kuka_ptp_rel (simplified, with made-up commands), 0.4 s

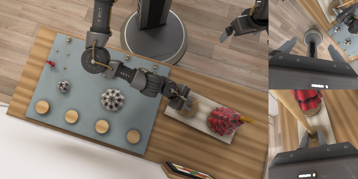R joints 63 28 -81 89 -36 -21 -103, 630 -47 80, 44 55 -70, 78 -63 0, 28. L joints 154 4 -138 112 -30 47 -166, 446 100 409, 0 0 -100, 0 -100 0, 110. Torso joints 812. Base. Camera 667 -325 1182, -15 4 -99, 23 97 0

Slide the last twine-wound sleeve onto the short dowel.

R: GRIP(48.2)
